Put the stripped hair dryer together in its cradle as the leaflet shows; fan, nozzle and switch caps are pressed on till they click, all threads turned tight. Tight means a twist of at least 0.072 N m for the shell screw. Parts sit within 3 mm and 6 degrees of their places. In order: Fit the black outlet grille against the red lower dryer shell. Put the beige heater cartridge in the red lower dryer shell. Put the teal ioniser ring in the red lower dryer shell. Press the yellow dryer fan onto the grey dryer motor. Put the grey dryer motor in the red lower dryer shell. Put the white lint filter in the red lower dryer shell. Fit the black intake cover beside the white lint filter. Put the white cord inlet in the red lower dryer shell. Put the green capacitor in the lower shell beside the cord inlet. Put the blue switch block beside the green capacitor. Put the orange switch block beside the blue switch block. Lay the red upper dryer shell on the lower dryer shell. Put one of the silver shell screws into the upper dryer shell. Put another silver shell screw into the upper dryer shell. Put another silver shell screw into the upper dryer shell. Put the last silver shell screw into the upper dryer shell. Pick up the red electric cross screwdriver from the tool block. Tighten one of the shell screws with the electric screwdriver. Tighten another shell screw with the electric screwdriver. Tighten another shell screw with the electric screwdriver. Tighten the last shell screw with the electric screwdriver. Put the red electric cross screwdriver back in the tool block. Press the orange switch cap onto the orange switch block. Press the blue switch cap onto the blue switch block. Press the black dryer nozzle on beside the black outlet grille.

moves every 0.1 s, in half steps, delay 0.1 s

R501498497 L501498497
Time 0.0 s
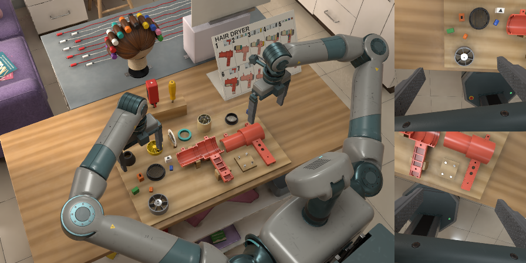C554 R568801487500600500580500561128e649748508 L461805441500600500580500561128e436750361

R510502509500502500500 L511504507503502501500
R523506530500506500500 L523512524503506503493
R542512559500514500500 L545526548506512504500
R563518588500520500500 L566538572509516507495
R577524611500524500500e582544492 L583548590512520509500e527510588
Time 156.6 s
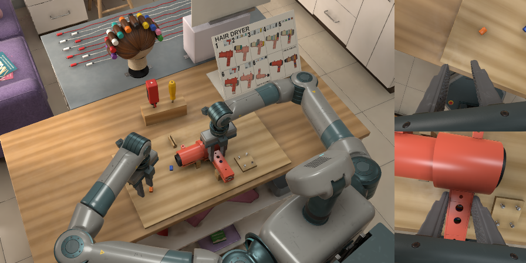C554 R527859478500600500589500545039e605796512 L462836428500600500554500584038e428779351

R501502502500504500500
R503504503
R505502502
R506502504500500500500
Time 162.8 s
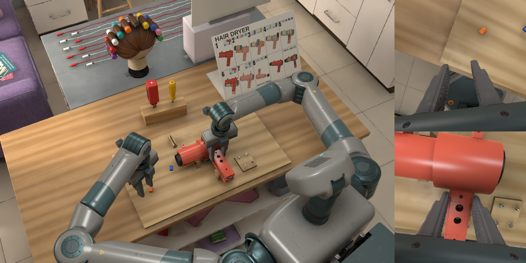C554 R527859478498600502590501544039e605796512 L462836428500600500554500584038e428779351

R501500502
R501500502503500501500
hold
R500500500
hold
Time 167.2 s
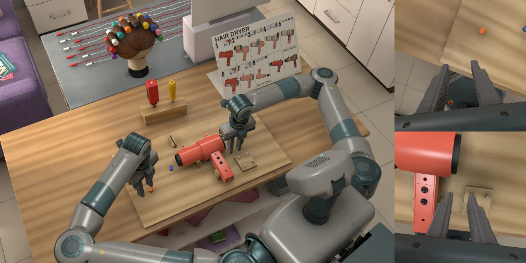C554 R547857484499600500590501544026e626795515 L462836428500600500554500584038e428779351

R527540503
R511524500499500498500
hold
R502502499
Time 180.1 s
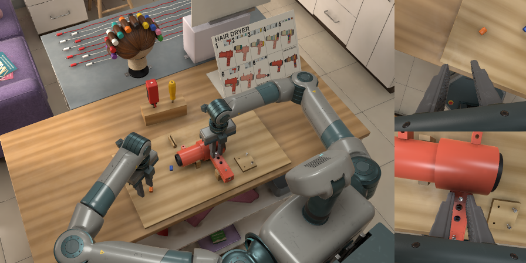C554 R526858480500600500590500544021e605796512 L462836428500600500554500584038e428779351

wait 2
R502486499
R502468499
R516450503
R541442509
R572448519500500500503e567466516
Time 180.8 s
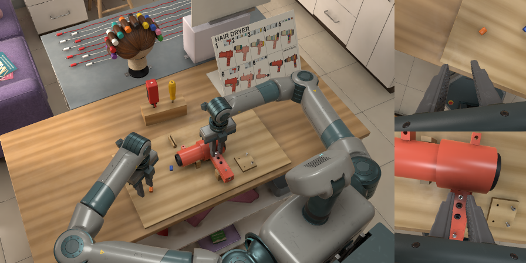C554 R527853480500600500590500544021e606793513 L462836428500600500554500584038e428779351

R601466528
R618488534
R628510537
R620534534
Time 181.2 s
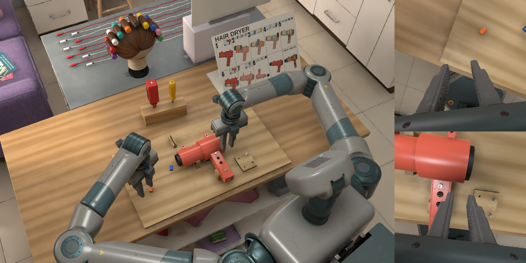C554 R541849484499600500590501544024e623790516 L462836428500600500554500584038e428779351

R604554529
R577564519
R546562511
R523548505
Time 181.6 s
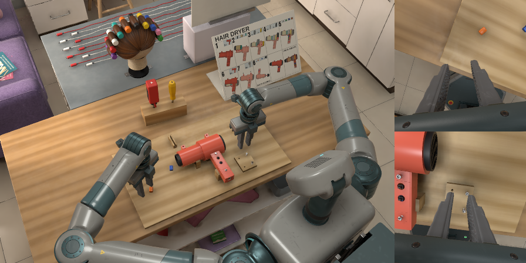C554 R556856489500600500590501544024e638795515 L462836428500600500554500584038e428779351

R509530501
hold
hold
hold
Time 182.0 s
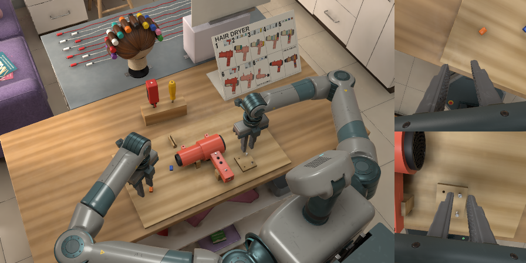C554 R558861489500600500590500544024e639797515 L462836428500600500554500584038e428779351

hold
R501518497
R501538497
R501552497
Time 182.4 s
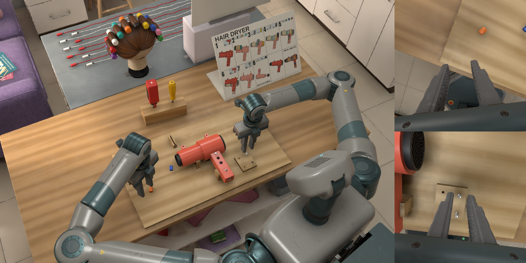C554 R558864489500600500590500544024e639798515 L462836428500600500554500584038e428779351

R499550498
R500536500502500499500
hold
hold
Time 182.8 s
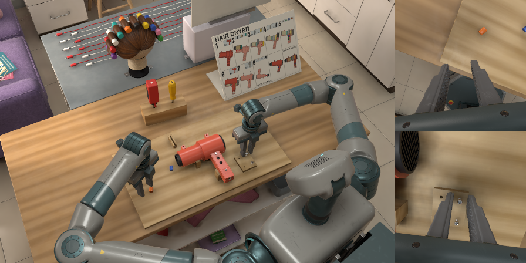C554 R558870489500600500590500544024e639802514 L462836428500600500554500584038e428779351

hold
hold
R501498497500500500476
hold
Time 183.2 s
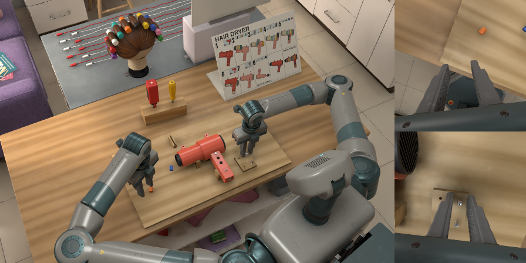C554 R558870489500600500590499544009e639802514 L462836428500600500554500584038e428779351

hold
hold
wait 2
R500474500
R496448501e491468505
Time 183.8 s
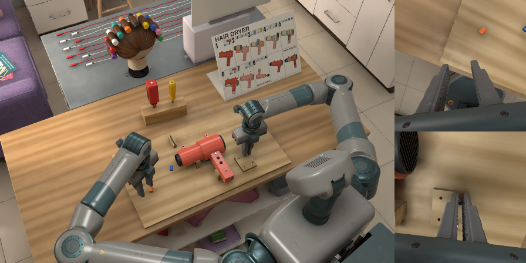C554 R558870489501600500590499544008e639802514 L462836428500600500554500584038e428779351

R481414507e480450509
R462392513e459436510
R442380521
R423378527
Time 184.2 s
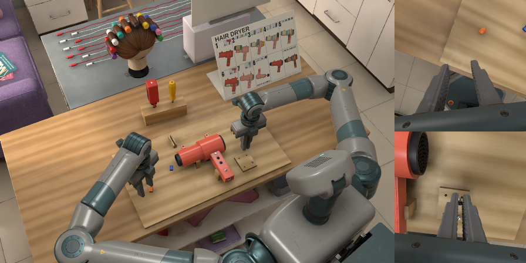C554 R553856491500600500590500544008e634793515 L462836428500600500554500584038e428779351

R402398535
R386424543
R372458547
R365488550501500502500
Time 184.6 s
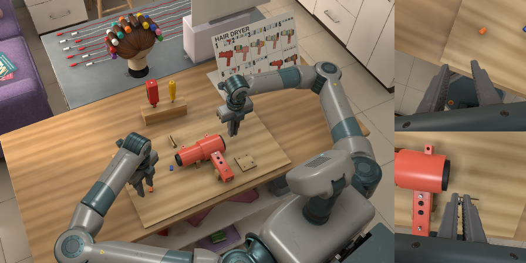C554 R537843497501600500590499544008e619786515 L462836428500600500554500584038e428779351

R372518547
R388540542
R424554531
R457556517
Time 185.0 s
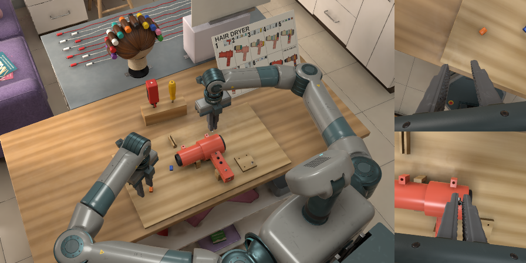C554 R519847504501600499590499544008e603788513 L462836428500600500554500584038e428779351

R486544507
hold
hold
hold
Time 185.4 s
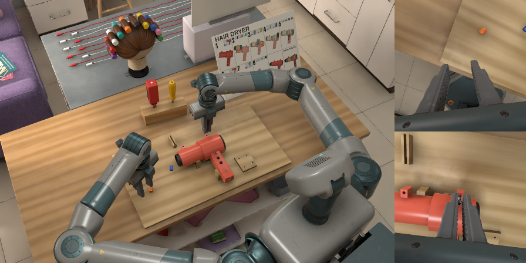C554 R517852505500600500590500544008e602791512 L462836428500600500554500584038e428779351

hold
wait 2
R503502501
R503506501
R503510501
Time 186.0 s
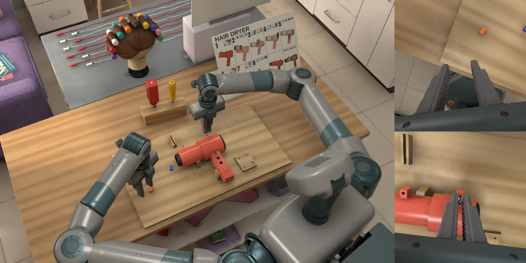C554 R517853505500600500590500544008e602791512 L462836428500600500554500584038e428779351

R502512499
R502512499
R502512499
R501512497
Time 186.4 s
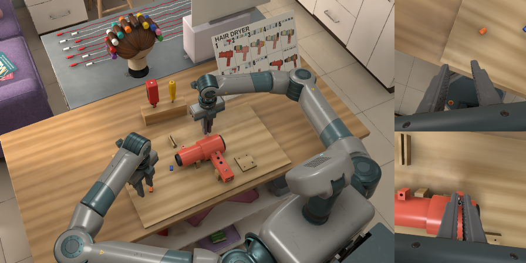C554 R517855505500600500590500544008e602792512 L462836428500600500554500584038e428779351

R501512497
R501512497
R502512499
hold
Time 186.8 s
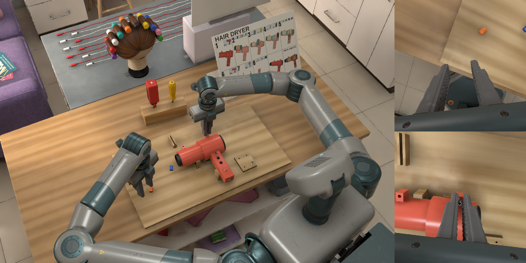C554 R517857505500600500590500544008e602793512 L462836428500600500554500584038e428779351

hold
hold
hold
R502498499500500500513
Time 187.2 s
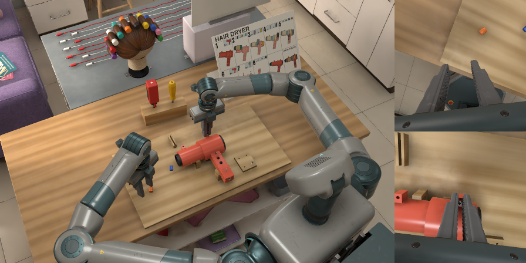C554 R517858505500600500590500544008e602794512 L462836428500600500554500584038e428779351

hold
hold
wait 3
R502494499
R504474499
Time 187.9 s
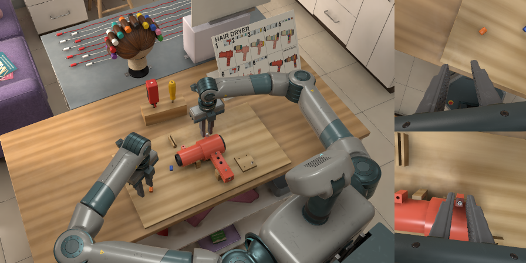C554 R517858505500600500590500544021e602794512 L462836428500600500554500584038e428779351

R509452495
R533442480
R565444462501502502503
R599462444
